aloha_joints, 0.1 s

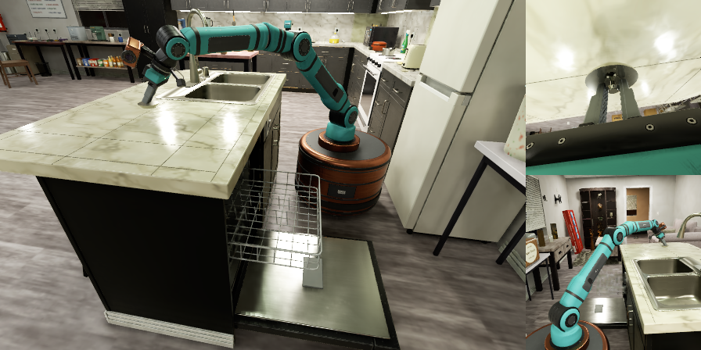R joints -3 44 48 -24 63 46, 1158 -18 875, 45 -34 -83, 60 80 0, 18. Camera 1331 1000 1131, -48 -71 -52, -83 55 2
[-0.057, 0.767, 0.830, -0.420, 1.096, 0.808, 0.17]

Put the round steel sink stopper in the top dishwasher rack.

[-0.060, 0.751, 0.850, -0.421, 1.096, 0.812, 0.00]
